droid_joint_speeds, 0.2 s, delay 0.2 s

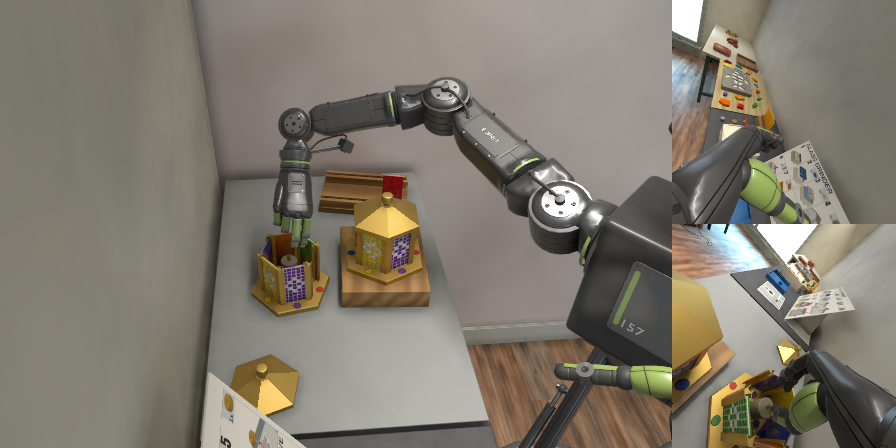R joints 63 112 -81 68 145 -78 -106, 226 -661 154, 12 -6 -99, 64 77 3, 25, tips 15 27 124, 23 67 126, 6 66 126, -10 40 63, -22 40 55. L joints 112 27 -68 122 -124 99 -19, 459 1 477, 60 -70 -38, -71 -69 16, 96, tips 15 12 123, 21 -106 124, 4 -106 125, -13 -107 122, -28 -104 102. Torso joints 395. Base. Camera 832 53 985, -54 -54 -65, -71 71 0

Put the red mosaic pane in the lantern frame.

[-0.06, 0.01, -0.13, -0.77, -0.12, -0.59, -0.33, 0.76, 0.000, 0.000, 0.000, 0.000, 0.000, 0.000, 0.000, 0.000, 0.000, 0.000, 0.002, 0.006, 0.000, 0.000, 0.000, 0.00, 0.00, 0.00, 0.00, 0.00, 0.00, 0.00, 0.00, 0.000, 0.000, 0.000, 0.000, 0.000, 0.000, 0.000, 0.000, 0.000, 0.000, 0.000, 0.000, 0.000, 0.000, 0.000, 0.000, 0.000, 0.000, 0.00]
